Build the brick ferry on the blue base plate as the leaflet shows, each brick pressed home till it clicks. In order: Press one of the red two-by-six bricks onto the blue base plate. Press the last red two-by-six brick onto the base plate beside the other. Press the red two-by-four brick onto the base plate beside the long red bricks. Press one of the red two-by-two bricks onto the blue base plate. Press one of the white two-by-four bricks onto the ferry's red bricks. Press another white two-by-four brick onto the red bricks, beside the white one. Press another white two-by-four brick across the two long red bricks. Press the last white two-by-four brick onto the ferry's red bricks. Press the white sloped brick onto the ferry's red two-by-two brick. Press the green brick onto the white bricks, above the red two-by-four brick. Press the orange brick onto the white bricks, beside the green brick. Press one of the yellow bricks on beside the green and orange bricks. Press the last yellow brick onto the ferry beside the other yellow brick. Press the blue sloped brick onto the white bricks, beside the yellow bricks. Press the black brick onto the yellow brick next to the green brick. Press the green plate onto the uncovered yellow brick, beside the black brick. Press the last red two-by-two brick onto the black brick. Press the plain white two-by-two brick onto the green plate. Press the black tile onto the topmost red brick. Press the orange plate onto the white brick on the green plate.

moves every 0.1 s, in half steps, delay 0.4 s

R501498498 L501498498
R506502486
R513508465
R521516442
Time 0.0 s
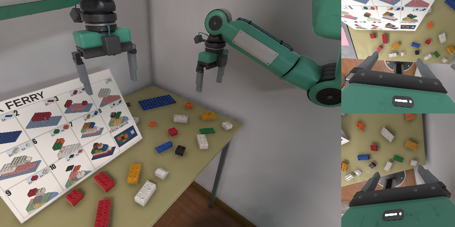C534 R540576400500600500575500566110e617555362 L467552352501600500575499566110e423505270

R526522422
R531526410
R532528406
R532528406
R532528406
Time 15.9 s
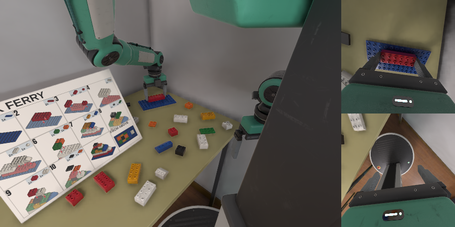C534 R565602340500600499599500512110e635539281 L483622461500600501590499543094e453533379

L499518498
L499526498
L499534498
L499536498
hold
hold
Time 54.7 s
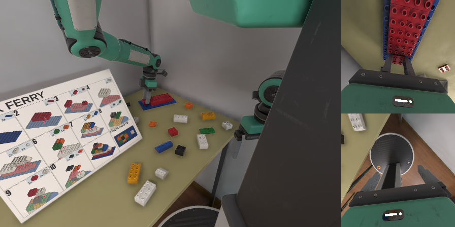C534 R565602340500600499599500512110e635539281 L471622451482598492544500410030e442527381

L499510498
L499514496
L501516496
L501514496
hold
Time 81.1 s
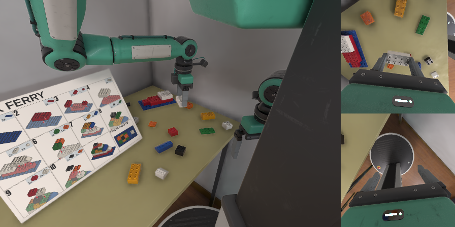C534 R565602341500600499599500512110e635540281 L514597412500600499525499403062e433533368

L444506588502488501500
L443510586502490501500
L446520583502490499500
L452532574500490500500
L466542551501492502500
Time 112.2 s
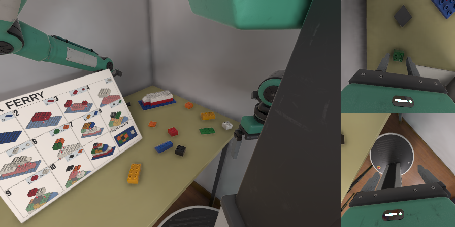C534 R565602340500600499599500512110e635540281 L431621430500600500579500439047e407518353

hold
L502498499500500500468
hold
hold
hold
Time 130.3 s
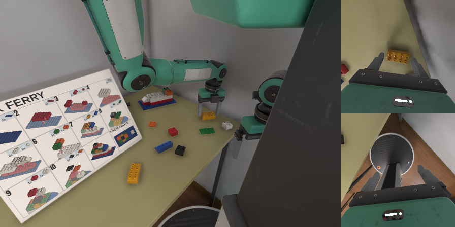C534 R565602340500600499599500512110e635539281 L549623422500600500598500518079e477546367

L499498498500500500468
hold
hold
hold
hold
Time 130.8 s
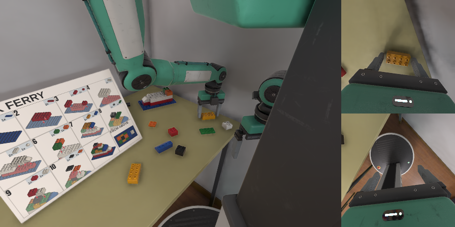C534 R565602340500600499599500512110e635539281 L549625423500600500598500518079e478546367

hold
L499470498
L498440501500504500500
L493416504500520500500
L484402509498536501500
L470402519498544501500
L452416530500546500500e441462543
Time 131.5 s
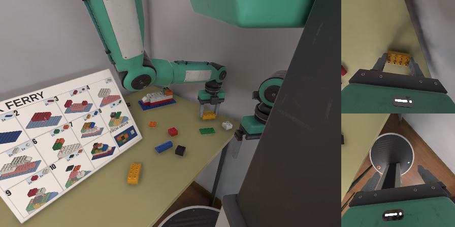C534 R565602341500600499599500512110e635539281 L550622422500600500598500518062e477546367

L431444542500548500500
L415474553498548501500
L410492558498548501500
L410498558500548500500
L410500558500546500500
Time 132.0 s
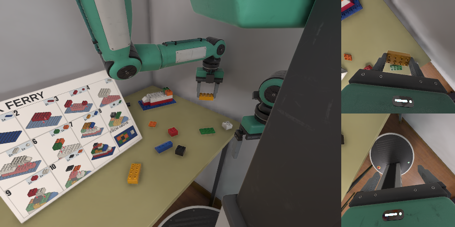C534 R565602340500600499599500512110e635540281 L545600426500600500599500490062e465540375

L410500558500546500500
L410500558500548500500
L410502558500548500500
L414514555500546500500
L424530548500544500500
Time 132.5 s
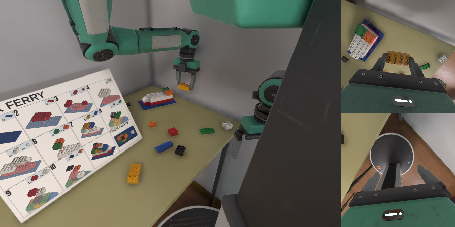C534 R565602341500600499599500512110e635540281 L519595443500600500582500443062e449529382

L448542531502530499500
L477546513502516501500
L494528502501506502500
L499508498
hold
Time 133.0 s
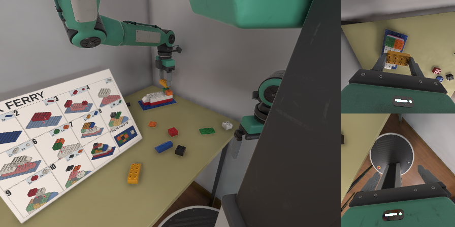C534 R565602341500600499599500512110e635539281 L495599459500600499549499413062e442521386

L501498498
hold
hold
hold
hold
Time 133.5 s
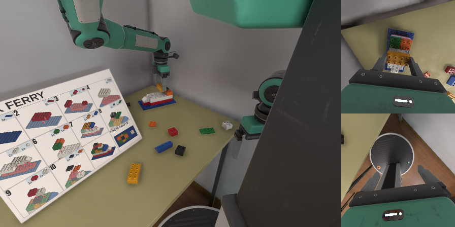C534 R565602340500600499599500512110e635539281 L492606461500600500543500410062e444522386

hold
L504506499502500499500
L504516499
L504522499
L502524499
L502518499e509500504
L502508499502500499500
hold
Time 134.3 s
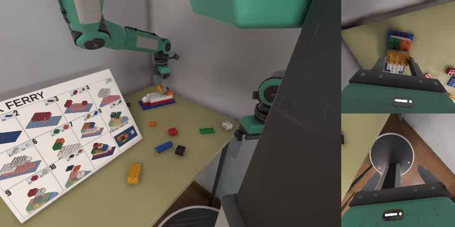C534 R565602340500600499599500512110e635539281 L492608461500600500543500410062e445523386

hold
hold
hold
L499500498
hold
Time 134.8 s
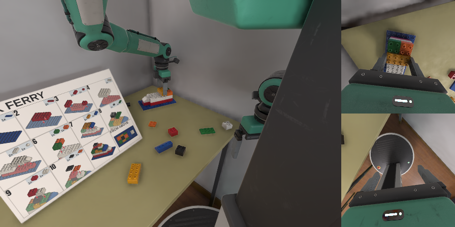C534 R565602341500600499599500512110e635540281 L493612461500600501543501410062e447524387

L502500499
L502502499
L499502498
L499510496
L498518494
L498526492
L499534490
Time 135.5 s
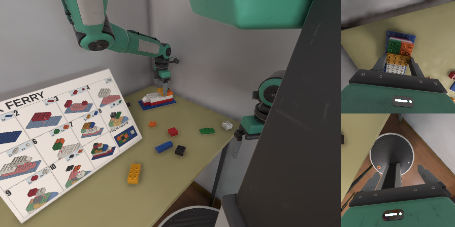C534 R565602340500600499599500512110e635540281 L493613462500600501543501410062e447524387

L499534490
L497530490
hold
hold
L498514494
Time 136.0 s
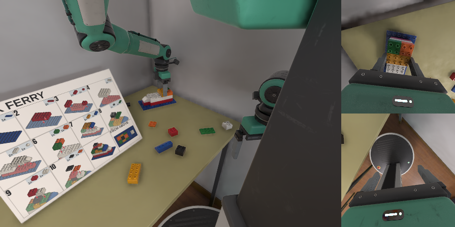C534 R565602340500600500599500512110e635540281 L493614462500600502543502410063e448525386

L499502496498500501512
L501498498
hold
hold
L499490496
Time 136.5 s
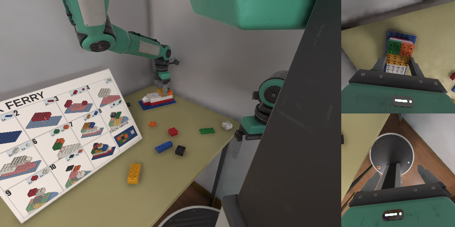C534 R565603340500600499599500512110e635540281 L493614462501600502543502410062e448525386

L499470496
L498442494500500500505
L498418484500504500500
L496406470500508500500
L493414446498510501500e433472481
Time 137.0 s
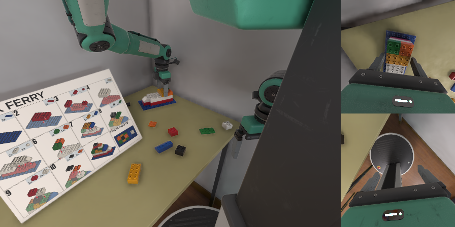C534 R565602340500600499599500512110e635540281 L493613461500600501543501410074e448525386

L491434422498512501500
L488464404498512501500
L485490392498510499500
L486508388498510499500
L486516390500512500500
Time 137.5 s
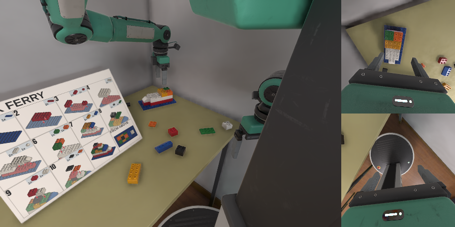C534 R565602340500600499599500512110e635540281 L492591453500600501537501407079e434519384

L487518392500512500500
L487518392498510501500
L488520389498510501500
L487518392498512501500e462490444
L487518392498512501500e464488446
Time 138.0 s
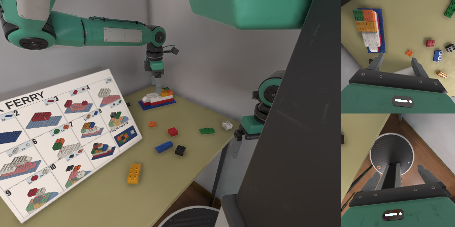C534 R565602340500600499599500512110e635540281 L487590424500600501527501404079e416519368

L487518394500510500500e466490443
L487518392500510500500
L487516392498512501500
L487516392498512501500
L487518394500510500500
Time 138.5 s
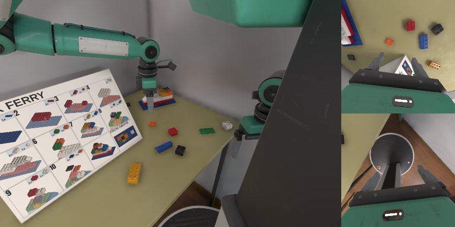C534 R565602340500600499599500512110e635539281 L483596394500600501517501401079e405517351

L485520392500510500500
L485524394500512500500
L488532397500512500500
L488540406498510501500
L491550432498506501500
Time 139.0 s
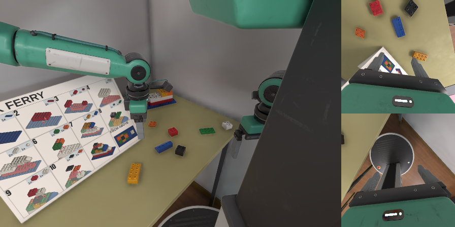C534 R565602340500600499599500512110e635540281 L479601364500600500507500400079e398514335

L496552462500504500500
L500532484
hold
hold
hold
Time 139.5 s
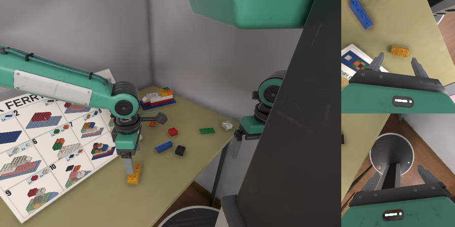C534 R565602340500600499599500512110e635540281 L475611341500600500498500400079e395513322

hold
hold
L501500502
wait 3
L502516501
L502534501e511516511
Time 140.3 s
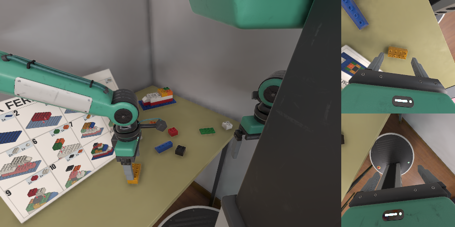C534 R565602340500600499599500512110e635540281 L475615339500600500497500400079e396515321

L504538499
L502532499
L502522499
L502514499
hold
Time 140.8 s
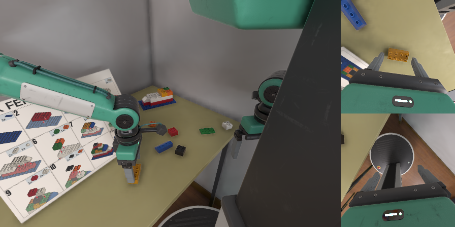C534 R565602340500600499599500512110e635540281 L475620340500600500497500400079e397517322

hold
L500498500500500500468
hold
hold
hold
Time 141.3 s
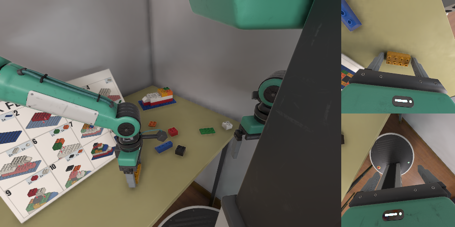C534 R565602340500600499599500512110e635540281 L476625340500600500497500400079e399519323

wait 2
L502472501
L503442503501498502500
L503420512500494500500
L504408522500492500500
L507408542500490500500
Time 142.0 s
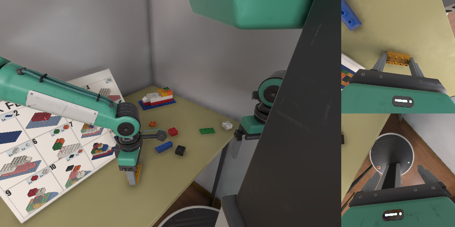C534 R565602340500600499599500512110e635540281 L475624340501600500497500400062e399519323

L509420564500490500500
L508444583498490501500
L510468597498488501500
L510484605500488500500e518512559
L511494607502490499500
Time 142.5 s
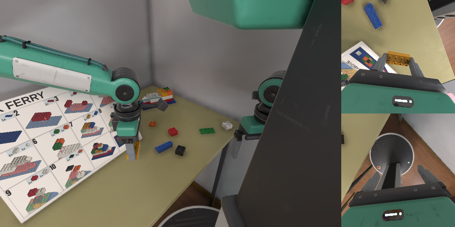C534 R565602340500600499599500512110e635540281 L476601347500600500504500400062e394511324

L511498607502490499500
L510500605500488500500
L510498603500488500500
L510498603502490501500
L510500605502490501500
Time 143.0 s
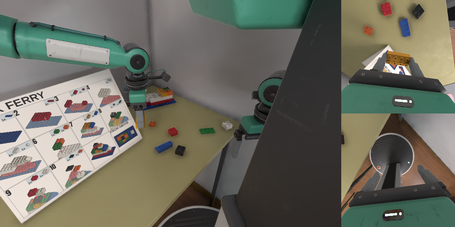C534 R565602341500600499599500512110e635540281 L478595375500600500514500401062e397512337

L510498605500488500500
L510498605500488500500
L510498603502490499500e542504561
L510498603502490499500
L510498603502490501500
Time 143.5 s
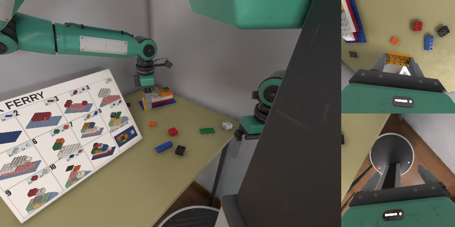C534 R565602341500600499599500512110e635540281 L481596405500600500525500403062e406517352

L510502603502488501500
L509506601500488500500
L509514599500490500500
L508526589502490501500
L504540561
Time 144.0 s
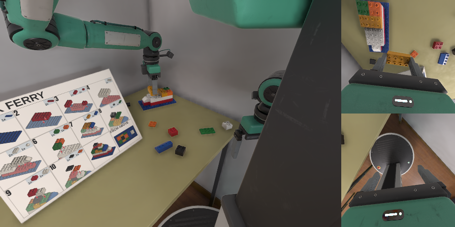C534 R565602341500600499599500512110e635540281 L484596434500600500535500406062e418519369

L503542532502498499500
L499526511
L498508501
hold
hold
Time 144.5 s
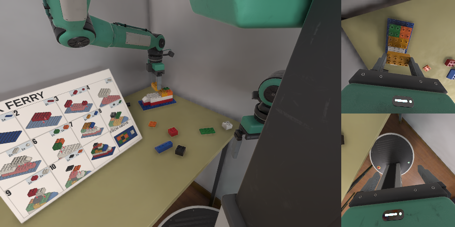C534 R565602341500600499599500512110e635539281 L486604457500600499543499410062e435521383

L501498498
hold
hold
L501498496
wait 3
L500506500
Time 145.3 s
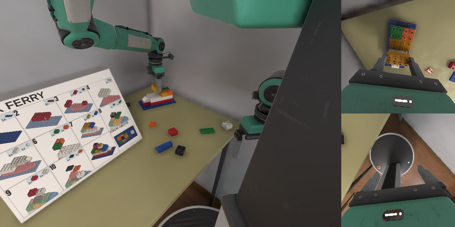C534 R565602340500600499599500512110e635539281 L485606458500600500543500410062e438522383

L500516500
L502522499
L504524499
L503518497
L501508498
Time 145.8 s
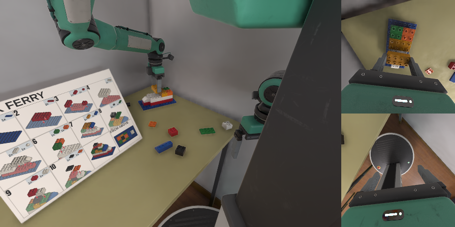C534 R565602340500600499599500512110e635539281 L485607458501600500543500410062e438522383

hold
hold
L502500499
hold
L501500498
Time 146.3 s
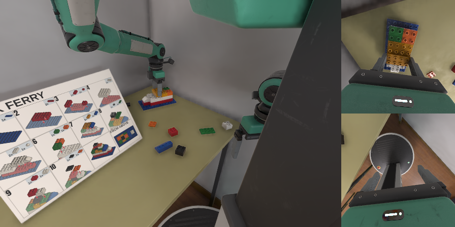C534 R565602341500600499599500512110e635539281 L486612458500600500543500410062e441524383

L501500498
L499502498
L499502498
L499512496
L500520494500500500500
L500528492
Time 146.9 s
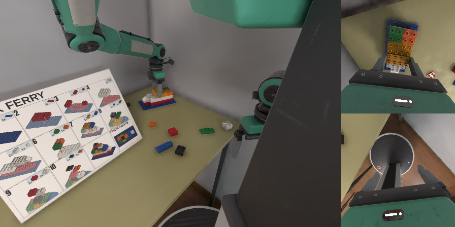C534 R565602340500600499599500512110e635539281 L486613458500600500543500410062e441524383

L500536492
L499536490
L499530490
hold
hold
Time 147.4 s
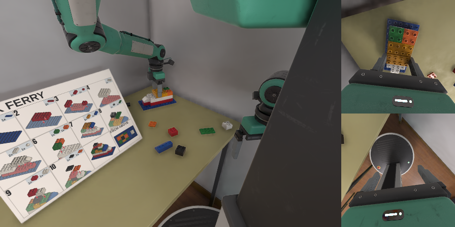C534 R565602340500600500599500512110e635539281 L486614458500600501543501410063e442524383

L500514494e501498502
L501502498498500501512
L501500498
hold
L501496496
L499490496
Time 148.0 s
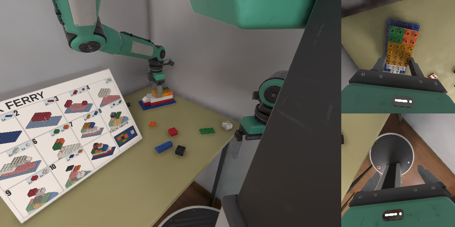C534 R565603340500600499599500512110e635540281 L486614458500600501543501410062e442524384

L499472496
L500448494500502500505
L502430479500516500500
L503424460500532500500
L504452432500540500500
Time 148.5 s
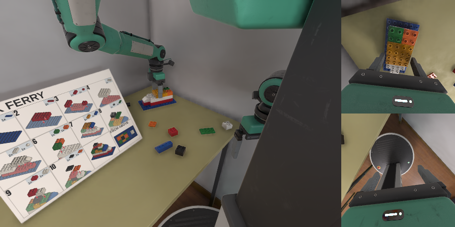C534 R565602340500600499599500512110e635540281 L486613458500600500543500410074e442524384

L506490409500544500500
L506518401498546501500
L506530401498546501500e463502463
L506532401500544500500e465500462
L506526401499544498500
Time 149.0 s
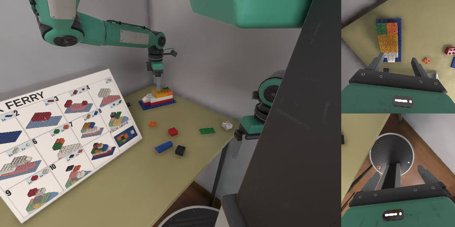C534 R565602340500600499599500512110e635539281 L487599447500600501520501402079e429519379

L507522396498546501500
L507518396498546501500
L509514398498544501500
L512510399500544500500
L515508398500544500500
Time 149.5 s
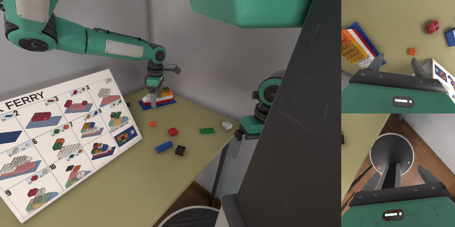C534 R565602340500600499599500512110e635539281 L488606419500600501476501403079e418520368

L520508399498544501500
L526510399498544501500
L530512407500542500500
L528520428500528500500
L523526450500514500500
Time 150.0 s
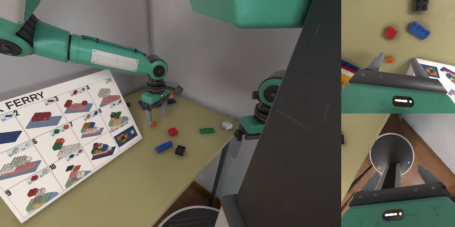C534 R565602340500600499599500512110e635540281 L491609391500600500437500422079e411520359

L513516473
L504504491
hold
hold
hold
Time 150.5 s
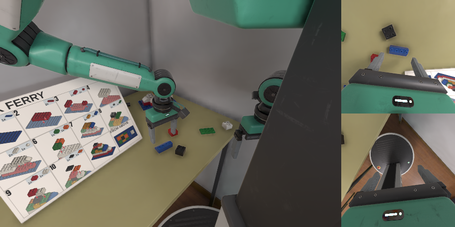C534 R565602340500600499599500512110e635540281 L498615371500600500418500442079e413524354

hold
L500500500
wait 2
L500498500
hold
L501502498
L501518498
L502532499
L504536499e514510506
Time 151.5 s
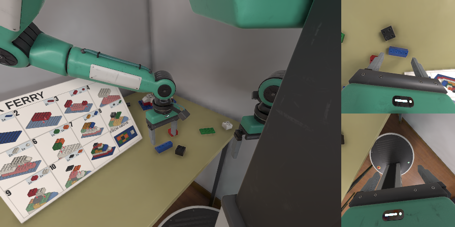C534 R565602340500600499599500512110e635540281 L497615371500600500419500442079e413525354

L503534497
L501524498
L499514498
hold
hold
